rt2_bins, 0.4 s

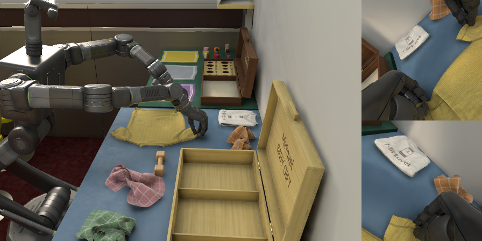R 722 -42 816, 0 0 -100, 99 12 0, 0, tips 15 38 125, 22 53 126, 4 53 126, -13 53 122, -28 55 109. L 626 172 814, 1 0 -100, -99 13 -1, 0, tips 16 -44 121, 21 -58 125, 4 -55 124, -12 -54 122, -28 -56 110. Base. Camera 767 -1340 1561, -8 88 -47, 100 8 -1

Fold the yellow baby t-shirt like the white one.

0 127 128 128 128 128 128 255 130 144 120 127 120 124 129 124 125 128 125 128 128 125 128 128 128 128 129 130 128 255 128 126 127 128 129 128 129 129 128 128 130 128 128 130 128 128 128 128
